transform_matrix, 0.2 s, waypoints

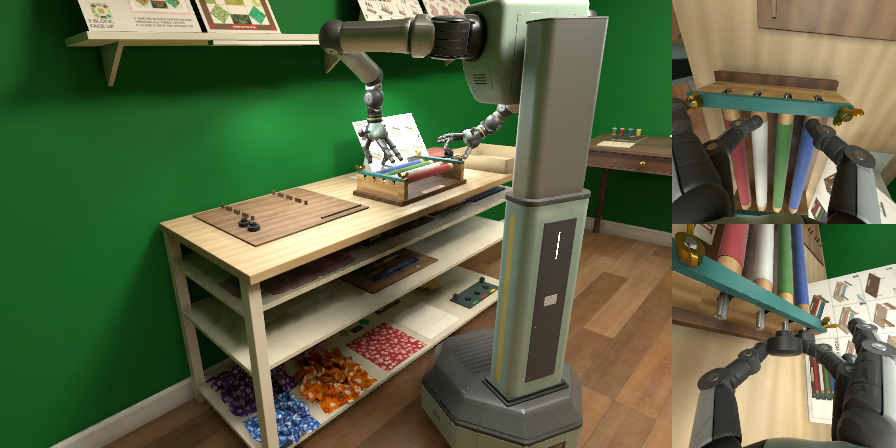R 616 -145 117, 14 85 -51, 63 33 71, 34, tips 0 -27 144, 23 78 145, 0 25 146, -23 78 145. L 466 282 156, -3 -2 -100, 92 40 -4, 50, tips 0 35 145, 23 -102 129, 0 -33 147, -23 -102 129. Base. Camera -1069 953 503, 90 -29 -34, -32 -95 -5
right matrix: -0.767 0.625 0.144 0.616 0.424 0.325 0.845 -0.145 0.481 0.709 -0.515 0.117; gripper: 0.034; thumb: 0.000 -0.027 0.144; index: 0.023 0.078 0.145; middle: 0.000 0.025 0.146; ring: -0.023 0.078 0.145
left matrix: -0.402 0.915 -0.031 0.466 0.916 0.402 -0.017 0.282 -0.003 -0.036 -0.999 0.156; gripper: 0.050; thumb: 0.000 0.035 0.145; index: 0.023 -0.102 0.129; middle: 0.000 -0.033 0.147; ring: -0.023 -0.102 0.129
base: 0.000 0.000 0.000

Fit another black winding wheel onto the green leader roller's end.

right matrix: -0.767 0.626 0.141 0.618 0.422 0.326 0.846 -0.144 0.483 0.709 -0.514 0.115; gripper: 0.019; thumb: 0.000 -0.007 0.137; middle: 0.000 -0.005 0.134
left matrix: -0.402 0.915 -0.032 0.467 0.916 0.402 -0.018 0.283 -0.003 -0.037 -0.999 0.155; thumb: 0.000 0.034 0.145; index: 0.023 -0.102 0.130
